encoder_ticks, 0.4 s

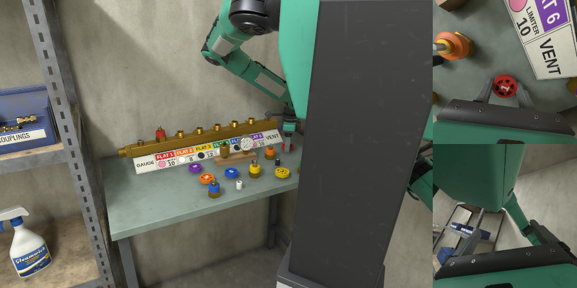R joints -39 1 -19 121 116 -88 49, 158 25 331, -13 79 60, 90 -16 41, 110. L joints 62 41 -105 80 72 -55 -28, 562 291 17, 0 0 -100, 97 24 0, 49. Torso joints 884. Base. Camera -581 -16 609, 77 45 -45, 49 -87 -2
1608,2061,1831,3420,3372,1049,2608,110,2758,2517,853,2964,2862,1421,1726,49,884,0,0,2048

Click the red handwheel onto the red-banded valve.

1607,2062,1830,3420,3372,1049,2607,110,2793,2577,869,3053,2863,1376,1769,39,884,0,0,2048
